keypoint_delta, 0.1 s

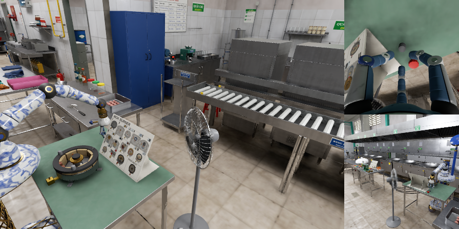R -470 797 1258, 6 100 -4, 28 2 96, 38, tips 0 -27 147, 23 14 147, -23 13 147. Base. Camera 880, 1 44 90, 100 -3 0

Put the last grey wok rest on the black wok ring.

R501508498500501502500500502i500500500m500500500 B500500500
